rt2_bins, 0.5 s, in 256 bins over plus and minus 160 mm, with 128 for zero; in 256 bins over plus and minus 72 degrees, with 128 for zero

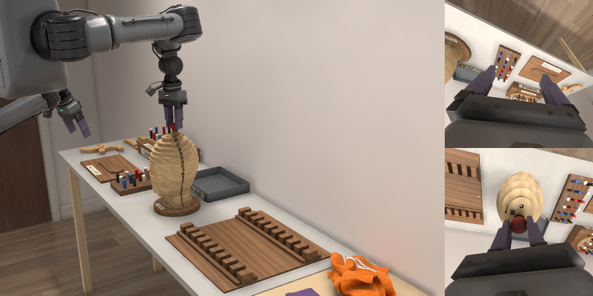R 510 -50 305, -1 0 -100, -9 100 0, 34. L 336 300 259, 34 0 -94, 0 100 0, 94. Base. Camera -686 -1546 818, 66 69 -30, 72 -70 -4

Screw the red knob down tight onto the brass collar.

0 128 128 128 129 128 131 130 128 128 128 128 128 128 0 128 128 128
